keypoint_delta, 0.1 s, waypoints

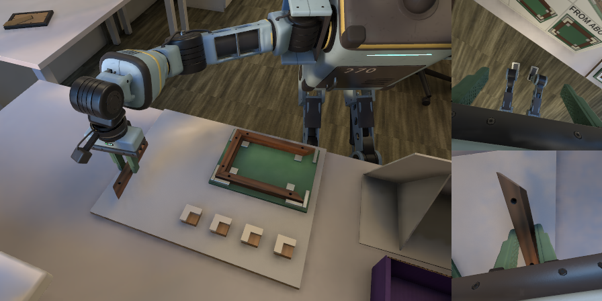R -244 555 417, -1 100 0, -97 0 23, 25. L 522 372 457, 0 100 0, -100 0 0, 110. Base. Camera 628, -1 77 64, 100 2 0

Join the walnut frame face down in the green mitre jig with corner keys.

R600490500476500506524500494 L500500500 B500501500
